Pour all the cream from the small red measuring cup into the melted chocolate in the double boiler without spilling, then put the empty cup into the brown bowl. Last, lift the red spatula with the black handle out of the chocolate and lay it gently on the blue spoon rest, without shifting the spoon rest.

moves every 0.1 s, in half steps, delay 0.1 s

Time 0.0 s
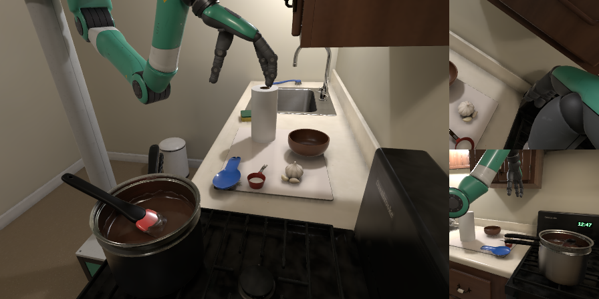C529 R512534416500600500597500477119t521486652i530630654m506630655

hold
R509508500500504500500t500506501i500494501m500494500
R521520503497510501500t500511501i500489501m500488500
R538542505494518503500t500511501i500487500m500488500
R552560508493524505500t500512500i500489500m500488500
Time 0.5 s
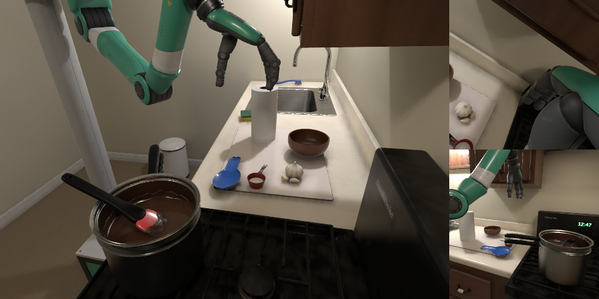C529 R515538416499600499596500471105t521495653i530620655m506621654

R559578514492528507500t500504500i500499500m500499500
R554586518489530508500t500514501i500493501m500495500
R546594525487530511500t500503500i500496500m500496500
R537596532486528513500t500508500i500495500m500497500
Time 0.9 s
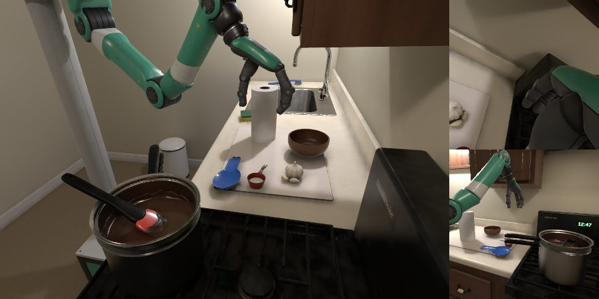C529 R526555419493600494587503451085t521508654i530611655m506614655

R530596537483524514500t501517499i500490500m500494500
R522596542481522514500t500501500i500499500m500498500
R517598548478520515500t500492500i500504500
R514596553476518514500m500502500
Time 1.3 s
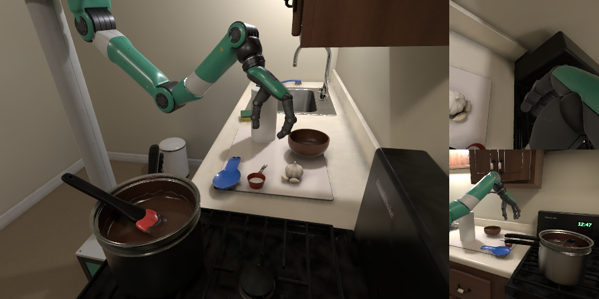C529 R532576427480597484576505435072t522515654i530605655m506609655

R506590547477514513500m500501500
R499586531479508509500
R492572514486504504500
R488552500495502502500
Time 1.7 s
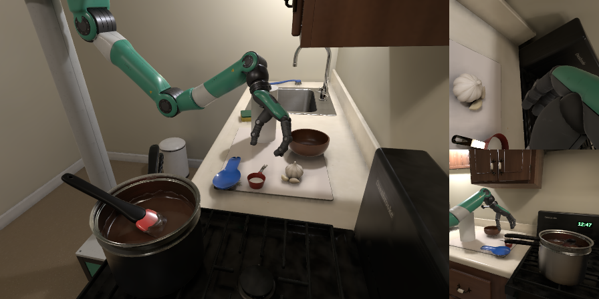C529 R532596435470591472569500428083t522507654i530610655m506610655

R492528493
R497510496
hold
hold
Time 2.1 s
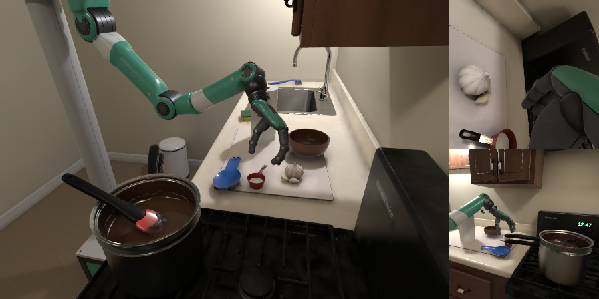C529 R531601434470591471569500427083t522506654i530610655m506610655

R498502499t500499500i500502500m500499500
R496510495t500503500i500498500m500496500
R493520492
R489534487
R485544485i500497500
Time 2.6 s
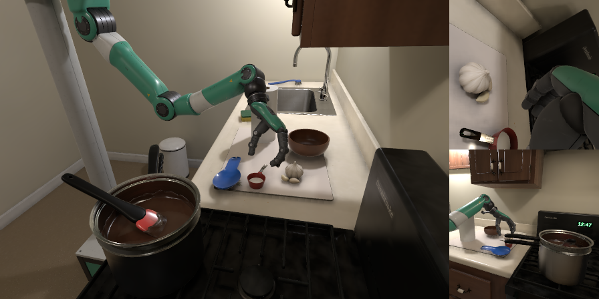C529 R530603434470591471569500427079t522508654i530609655m506607655

R485546482i500501500m500499500
R484546484t500505500i500498500m500497500
R485544485t500503500i500497500
R487538486500500500500i500498500
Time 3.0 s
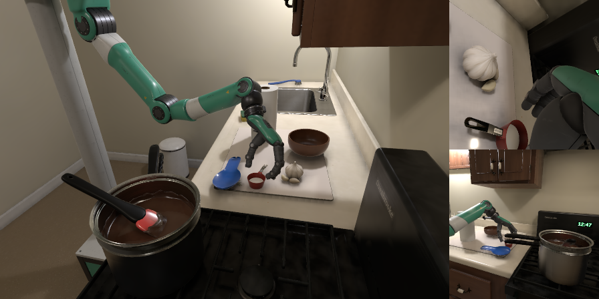C529 R527614430469591471569500427076t522510654i530608655m506605655

R490530490i500497500
R494522494t500501500i500500499m500499500
R496510498t500506500i500497500m500497500
R498502499t499499500i500501500m500499500
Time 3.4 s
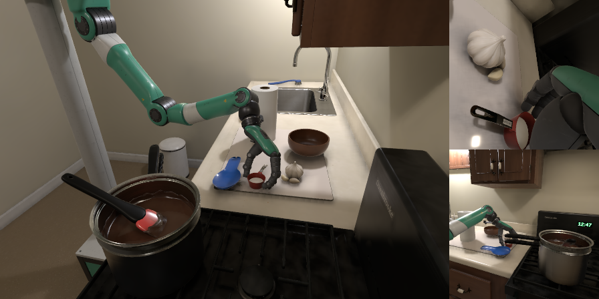C529 R525621428469591471569500427071t522512654i530604655m506603655

Rt499499500i500499500m500501500
Rt500501500i500497500m500497500
Ri500496500m500495500
Rt500504500i500495500m500495500
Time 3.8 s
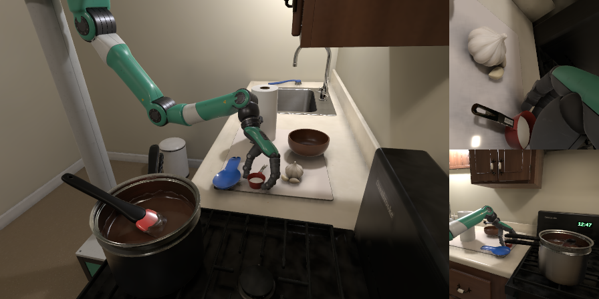C529 R524621427469591471569500427067t521514654i530602655m506601655

Rt500504500i500495500m500495500
Ri500495500m500495500
Rt500504500i500495500m500495500
Rt500504500i500494500m500495500
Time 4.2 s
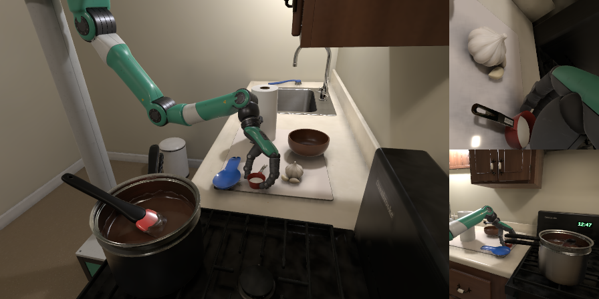C529 R524621427469591471569500427056t522518654i530596655m506594655

Rt500504500i500494500m500495500
Rt500500499i500494500m500499500
Rt500502499i500498499m500499499
Rt500508499i500497499m500498499
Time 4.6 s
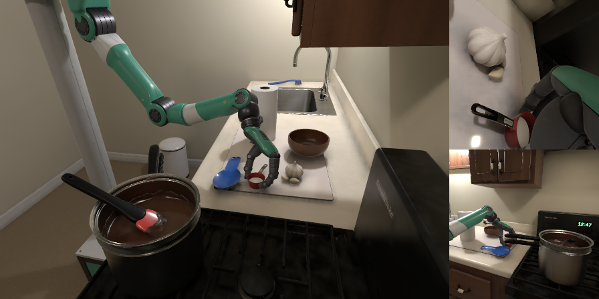C529 R524621427469591471569500427051t522519653i530590655m506591655

Rt500513499i500495499m500496499
Rt500514498i500493499
Ri500492499m500495499
hold
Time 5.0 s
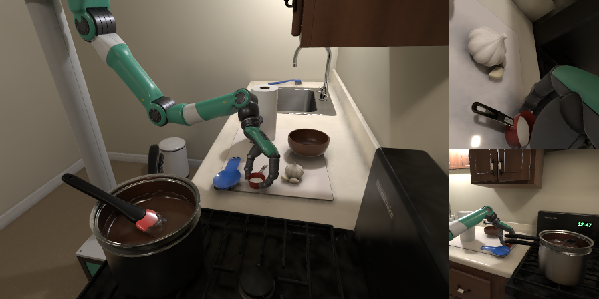C529 R524621427469591471569500427049t522522653i530590655m506591655

hold
R500486500
R500468500
R500452500
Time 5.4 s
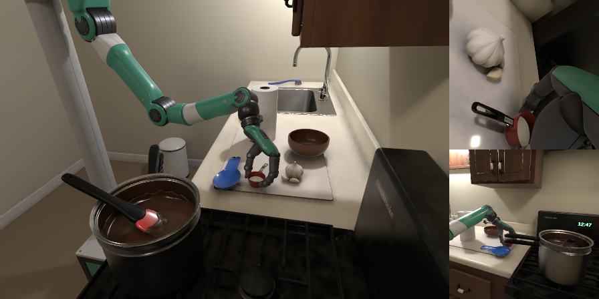C529 R524619427470591471569500427048t522522653i530590655m506591654

R500446500
R501452498
R500466500
R500484500
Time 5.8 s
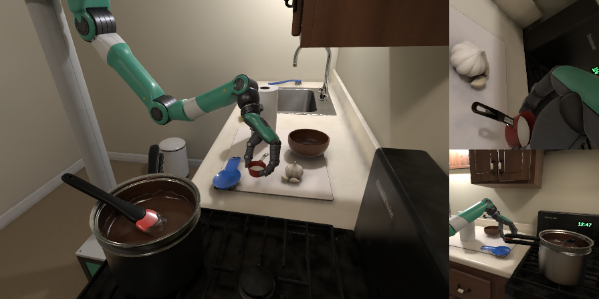C529 R524608427470591471569500427048t522522653i530590655m506591654

R502494501
hold
hold
R495490493500502500500
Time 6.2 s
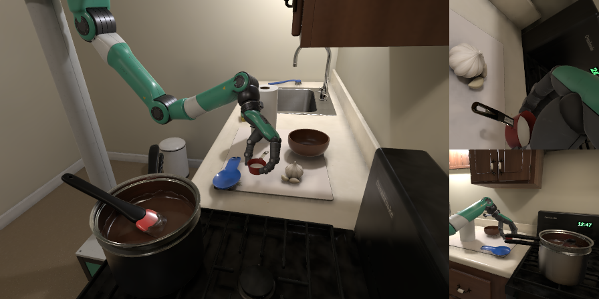C529 R524607427469591471569500427048t522522653i530590655m506591654

R488476484500504500500
R482460474500506500500
R476448464500508500500
R470436456500512500500
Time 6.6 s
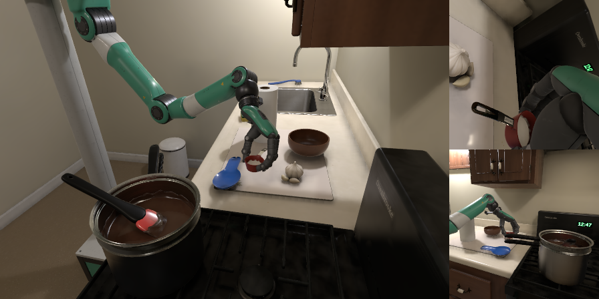C529 R521601423469591472566500425048t522522653i530590655m506591654

R463424447500514500500
R458422440499514502500
R453428433499514502500
R450436429500514500500
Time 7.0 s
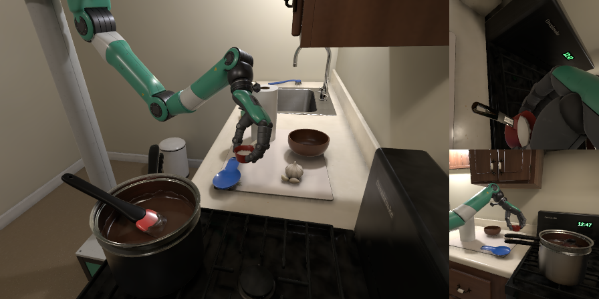C529 R513585411466591475558500419048t522522653i530590655m506591654

R447442425500516500500
R445448422499516502500
R442456418499516502500
R441464417500514500500
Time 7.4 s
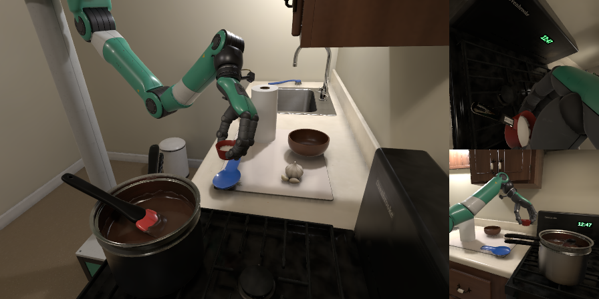C529 R500573394463591480548500412048t522522653i530590655m506591654

R441468417500514500500
R441476417500512500500
R441484417500510500500
R441492417497510501500t501512499
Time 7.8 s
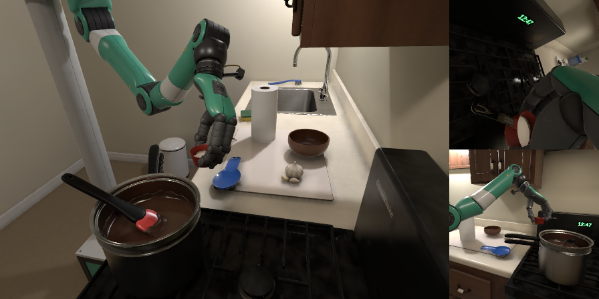C529 R487567376461591484539501408048t522522653i530590655m506591654

R441496420497510501500
R443504421498508499500
R444508423498506499500
R449510431499506497500
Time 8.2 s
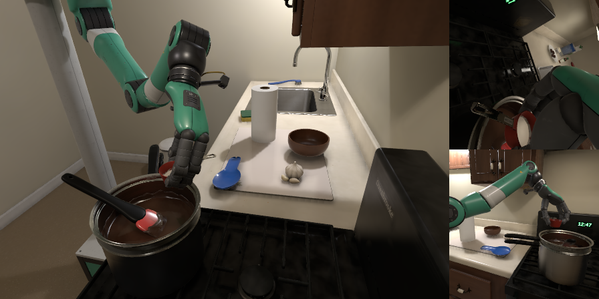C529 R474567358460591487532500405048t522522653i530590655m506591654

R455508436501504494500
R463508450501502489500
R474506465502502483500
R484506480505502478500
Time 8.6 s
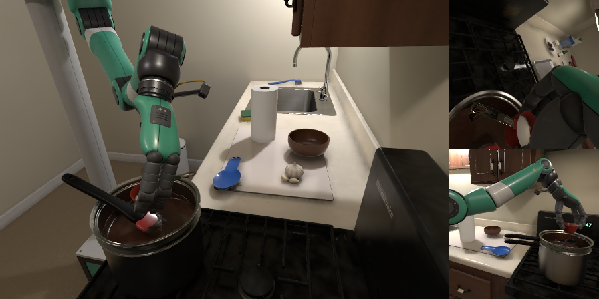C529 R465569345465593490529500404048t522522653i530590655m506591654

R488506489507500474500
R493506496507500470500
R492506498508500468500
R492504498508500468500
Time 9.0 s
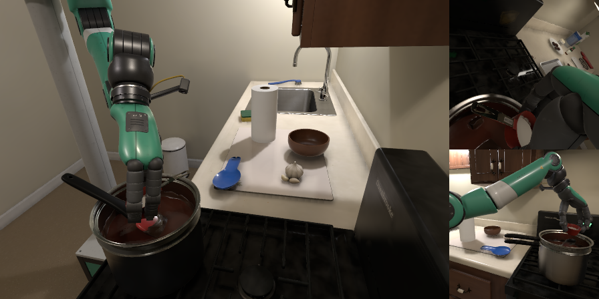C529 R464570343485599495528500404048t522522653i530590655m506591654

R492502498508500468500
R492502498511500467500
R490504497511500467500
R490502497508500468500
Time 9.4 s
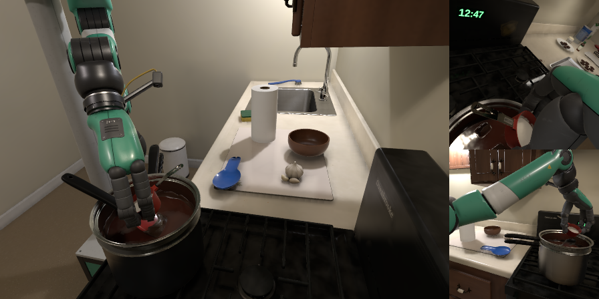C529 R463571343509600503529500404048t522522653i530590655m506591654

R490500497508500468500
R490498497511500467500
R490500497511500467500
R488498498508500468500
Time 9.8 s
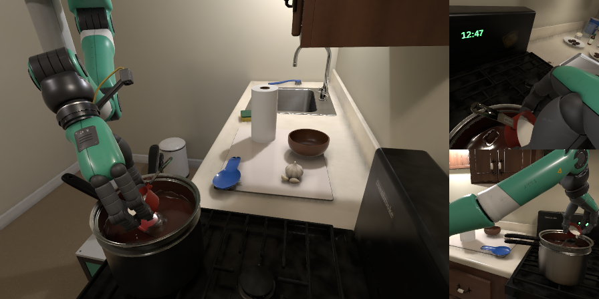C529 R462571342533594510529500404048t522522653i530590655m506591654

R488498498508500468500
R489498496511500467500
R489498496511500467500
R486498497508500468500
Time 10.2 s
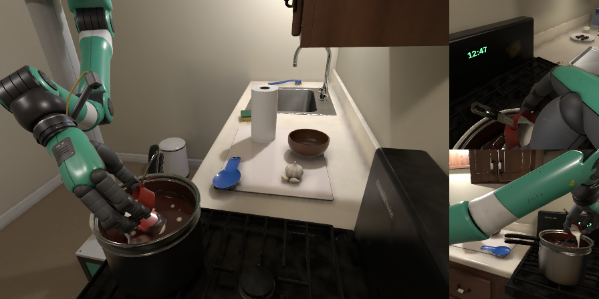C529 R460570342555582517529500404048t522522653i530590655m506591654

R486498497508502468500
R489500496509500466500
R487502495510500465500
R486500497510500465500
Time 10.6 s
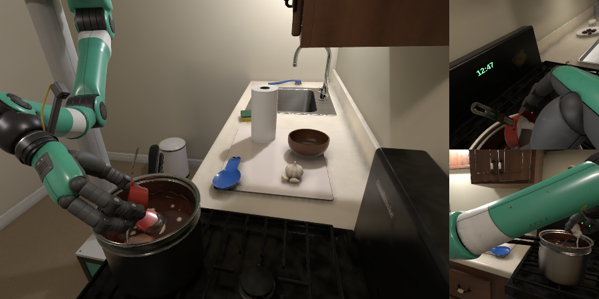C529 R458569341573564522529500404048t522522653i530590655m506591654

R486500497510500465500
R486502497511500463500
R486504497511502463500
R489502496510500465500
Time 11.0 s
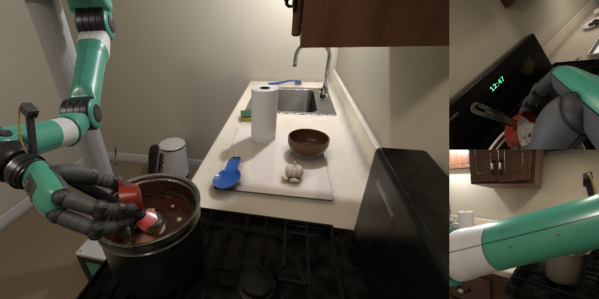C529 R456568341588540526529500404048t522522653i530590655m506591654

R489502496511500467500
R489500496509502471500
R492502498506500476500
R496502498504500484500
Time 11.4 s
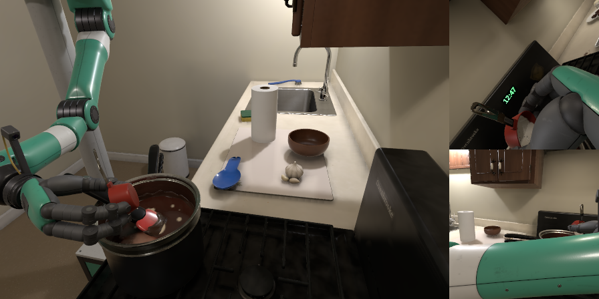C529 R454567340595516528528500404048t522522653i530590655m506591654

R496500500503500490500
R499500502503500495500
hold
hold
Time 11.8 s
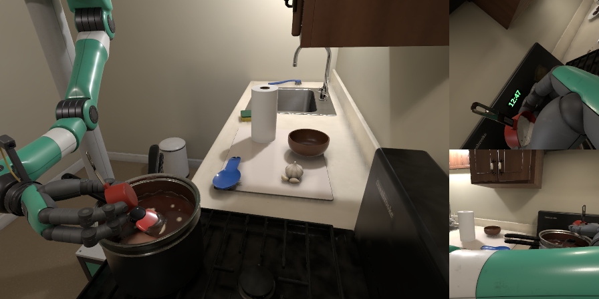C529 R453567340596509528528500404048t522522653i530590655m506591654

R500500500
hold
hold
R502496501497500505500
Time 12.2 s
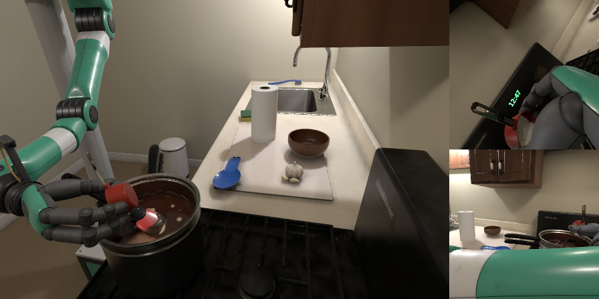C529 R453567340596509528528500404048t522522653i530590655m506591654

R505492503495500513500
R510488503493500526500
R514484503490500535500
R530480512487496541500
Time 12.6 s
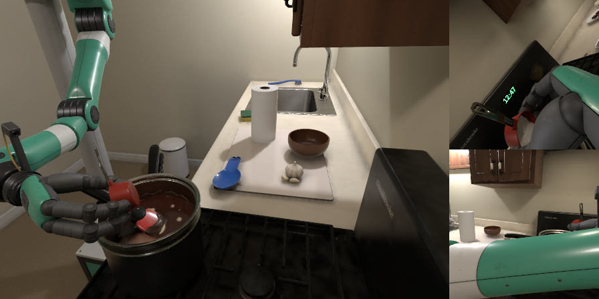C529 R454566340593523527528500404048t522522653i530590655m506591654

R549482523484492541500
R570488534482488536500
R588492544483482527500
R597496549486480517500
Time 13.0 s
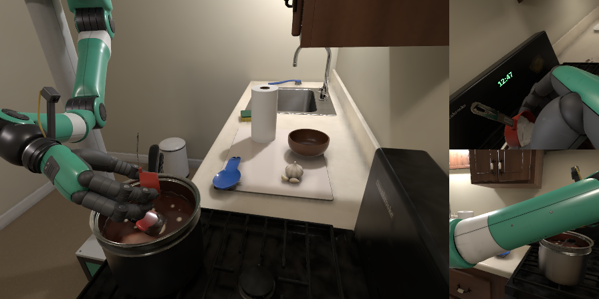C529 R466564346580552529535497406048t522522653i530590655m506591654

R598498550490478510500
R596500550491478509500
R594502554489478508500
R592506557489478508500
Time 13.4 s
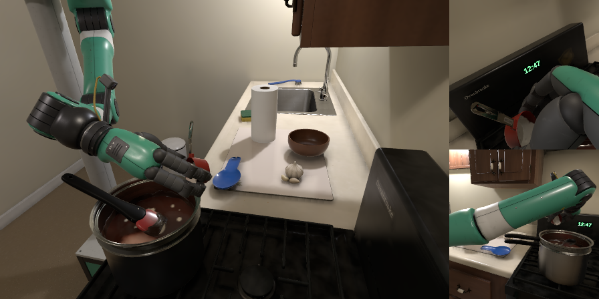C529 R488565358570562536551493414048t522522653i530590655m506591654

R589508558489478508500
R587508562487478507500
R585510565487476507500
R584512567486476508500
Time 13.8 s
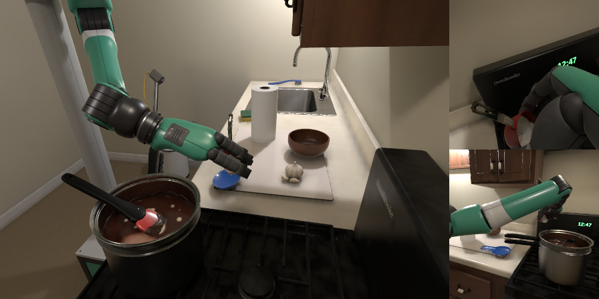C529 R507567372559569541565489425048t522522653i530590655m506591654

R583514569485478510500
R581516572484476509500
R576516574484476507500
R572518576484476507500
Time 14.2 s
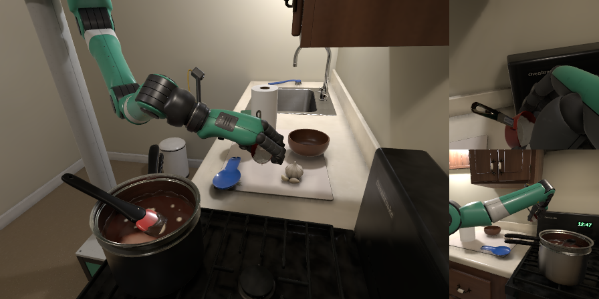C529 R525571388546578543579486440048t522522653i530590655m506591654

R571520578482474508500
R570522580481474510500
R569524582481474510500
R567524585482474508500
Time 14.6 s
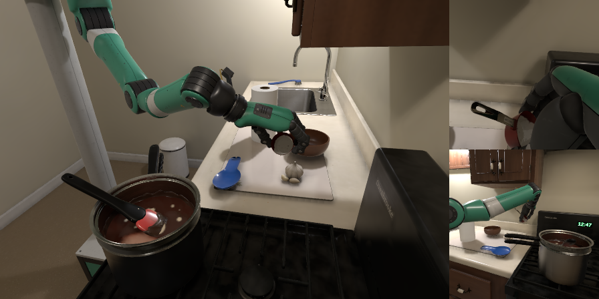C529 R540576405532586539590485459048t522522653i530590655m506591654

R564522588480472507500
R561522588477472508500
R558524589477472508500
R555522592480472507500
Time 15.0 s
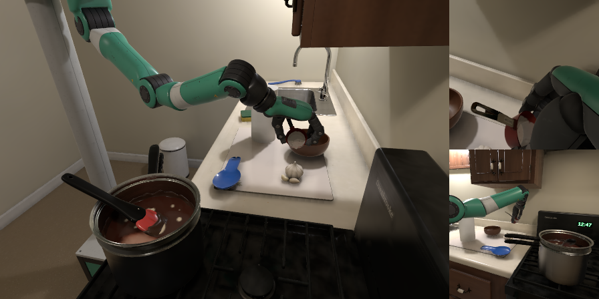C529 R554582424519594529597486482048t522522653i530590655m506591654

R554522593480470507500
R553522595478470506500
R550520596477472504500
R547516597478472502500
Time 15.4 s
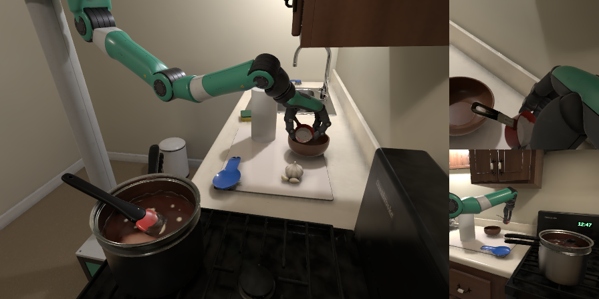C529 R565587445508598516599491506048t522522653i530590655m506591654

R545514600480470503500
R543512601480470503500
R540514597480472503500
R534518583484478500500
